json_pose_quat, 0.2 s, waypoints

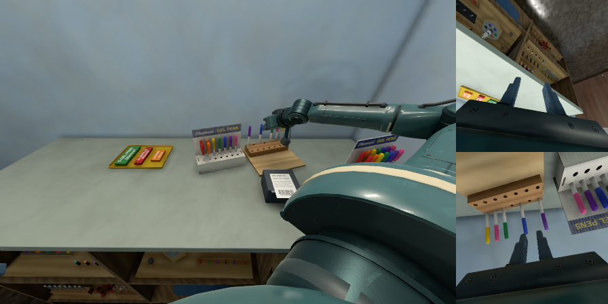R 451 -583 190, 73 -29 -62, 39 92 2, 20. L 467 244 139, 42 -7 -90, 17 99 0, 46. Base. Head -40 36. Camera 96 -56 493, 62 -52 -58, -64 -77 0
{"right": {"position": [0.451, -0.583, 0.190], "rotation": [0.428, 0.182, 0.882, -0.079], "gripper": 0.020}, "left": {"position": [0.467, 0.244, 0.139], "rotation": [0.218, 0.084, 0.972, -0.019], "gripper": 0.046}, "base": [0.000, 0.000, 0.000], "head": [-0.698, 0.621]}

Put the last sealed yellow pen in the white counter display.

{"right": {"position": [0.441, -0.633, 0.193], "rotation": [0.431, 0.181, 0.880, -0.081]}}
